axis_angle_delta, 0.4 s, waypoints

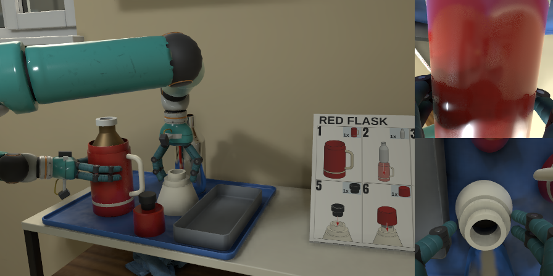R 518 -326 96, 0 2 -100, -9 100 2, 72, tips 0 -45 145, 12 44 147, -12 44 147. L 452 -162 125, 72 -68 -14, 69 73 1, 104, tips 0 61 146, 12 -61 147, -12 -60 147. Base. Camera -357 -781 431, 90 38 -23, 38 -92 -3

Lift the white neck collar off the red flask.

right position: 0.0 0.1 7.5; rotation: -0.23 -0.11 -0.97 0.8; gripper: 8.1; thumb: 0.0 -0.5 0.1; index: 0.0 0.5 0.0; middle: 0.0 0.4 0.0
left position: 0.0 0.1 -0.8; rotation: 0.72 0.67 0.17 0.6; gripper: 8.9; thumb: 0.0 -4.3 -0.3; index: 0.0 3.5 -0.1; middle: 0.0 3.6 -0.1
base: 0.0 0.0 0.0
